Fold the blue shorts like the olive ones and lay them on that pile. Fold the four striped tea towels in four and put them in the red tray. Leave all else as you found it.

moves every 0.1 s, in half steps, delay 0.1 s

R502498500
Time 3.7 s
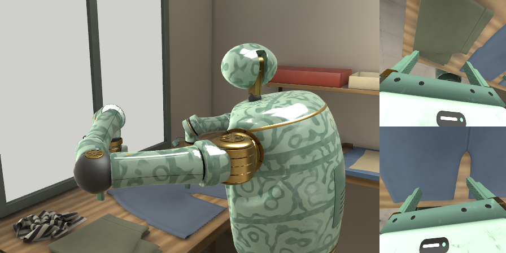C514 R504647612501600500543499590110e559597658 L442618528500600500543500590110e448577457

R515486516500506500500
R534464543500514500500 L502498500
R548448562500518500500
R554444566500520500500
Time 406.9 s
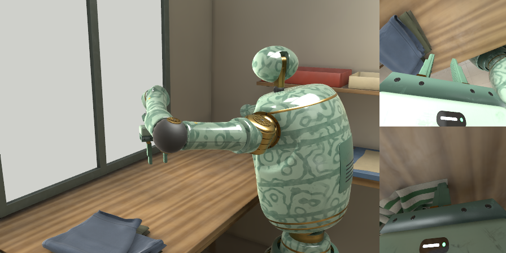C514 R579670776502600501425500566000e628591728 L472613575500600500597500526041e486570506

R438506490500492502500
R438506490498492500500
R438506490498492500500
R440506488498490502500
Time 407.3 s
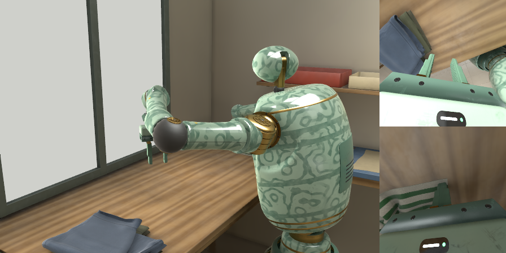C514 R567670775501600500421501561000e619593728 L472613575500600500597500526041e486570506

R443506472500488502500
R450506456500486500500
R454506446500484500500
R458506445500484500500
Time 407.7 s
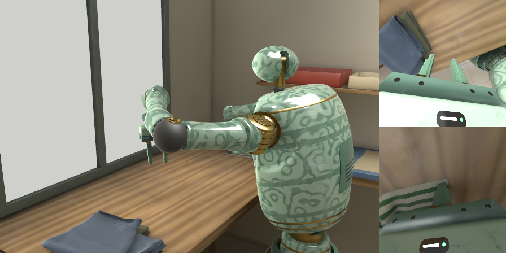C514 R556670769501600500416501554000e612594728 L472613576500600500597500526041e486570506

R456506446500482500500
R456506446498482500500
R456506444498482500500e482498497
R458506443498484500500e480496497
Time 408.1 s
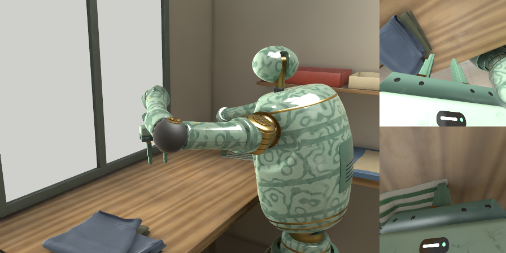C514 R546670758501600500410500543000e609594728 L472613576500600500597500526041e486570506

R456506444498484500500
R456506446500484500500
R462506441500486500500
R468506439498488500500
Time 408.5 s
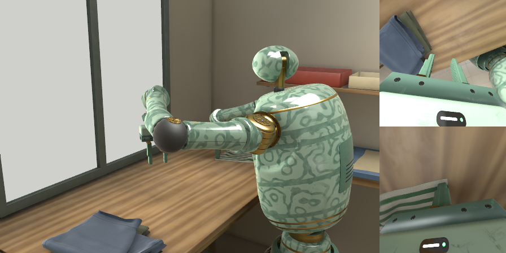C514 R538670747501600501406500533000e604594727 L472613576500600500597500526041e486570506

R470506437498488500500
R470506437500488500500
R470506435500488500500
R470506435498488500500
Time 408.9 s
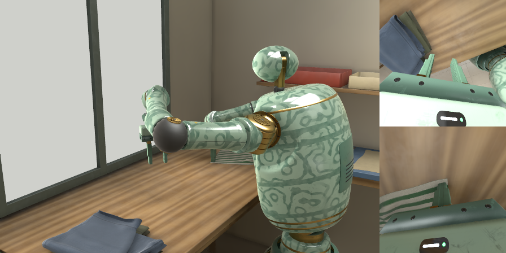C514 R531670735501600501403500525000e600595727 L472613576500600500597500526041e486570506

R470506437498490500500
R470506437498490500500e468500491
R470506437500490500500
R472506437500488500500
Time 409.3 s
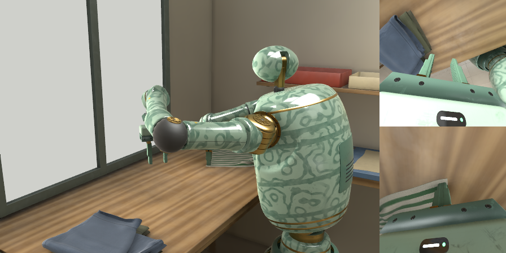C514 R525670722501600500402500517000e594595725 L472613576500600500597500526041e486570506

R472506437498488500500
R472506437498490500500
R470506435498490500500
R470506435500488500500 L500500498
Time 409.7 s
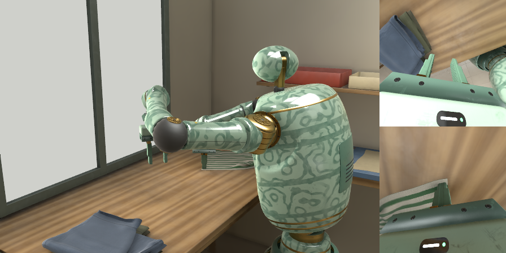C514 R518670710500600500400500510000e587595723 L472613576500600500597500526041e486570506

R472506437500488500500
R472506437500490500500
R472508437498490500500
R472508439498490500500
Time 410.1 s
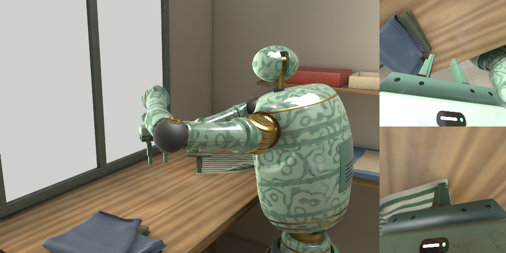C514 R512670697500600501400500502000e579596719 L472613575500600500597500526041e486570505

R470508439500492500500
R470508437500494500500e455500470
R470508437498494500500
R470508439498496500500
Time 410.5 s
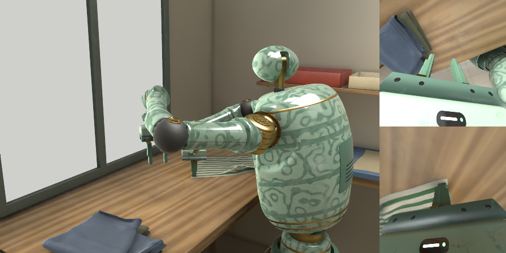C514 R505670685500600501400500496000e570596713 L472613575500600500597500526041e486570505

R470508439500496500500
R470508439500496500500
R470508439500496500500
R470508439500496500500
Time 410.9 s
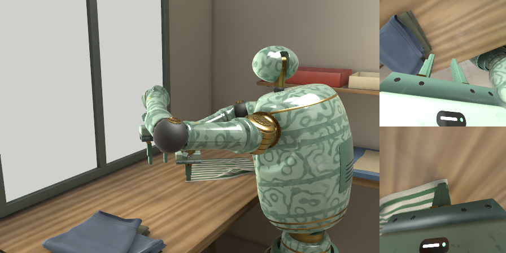C514 R499670673501600500400501493000e562597706 L472613575500600500597500526041e486570505

R470508439498496500500
R470508437498496502500
R470508439500496502500
R470508439500496500500
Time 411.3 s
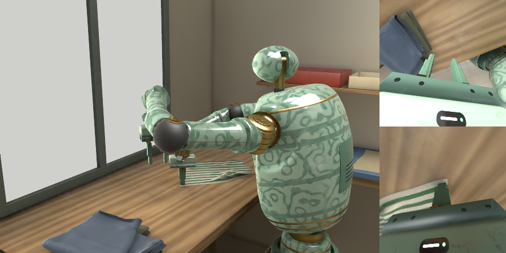C514 R492670661500600500400500490000e554598696 L472613575500600500597500526041e486570505

R470508437500496500500
R470508437498496500500
R470508439498496500500
R468508439500494502500
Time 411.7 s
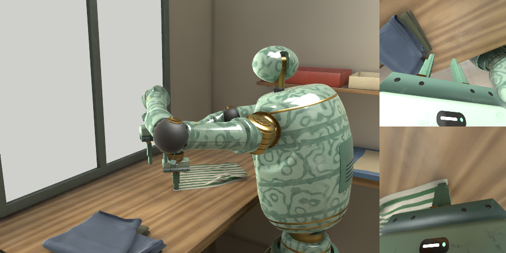C514 R485670649501600500401501488000e547599685 L472613575500600500597500526041e486570505

R468508439
R470508439500496500500
R470508439498496500500
R472508441498496502500
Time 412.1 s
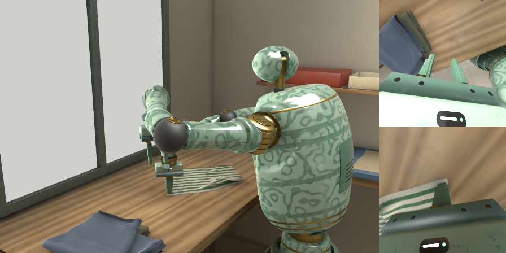C514 R479670637501600500401501484000e542600670 L472613575500600500597500526041e486570505

R483508461
hold
hold
R500508498500500500500
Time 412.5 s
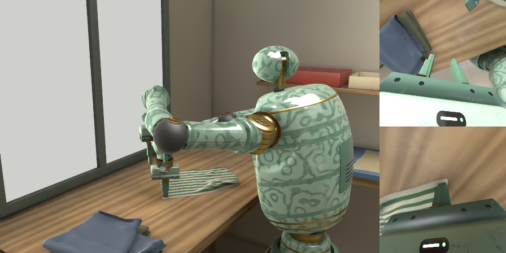C514 R476670631500600500401500483000e540601660 L472613575500600500597500526041e486570505

hold
hold
R500486500
R502466500e497476518
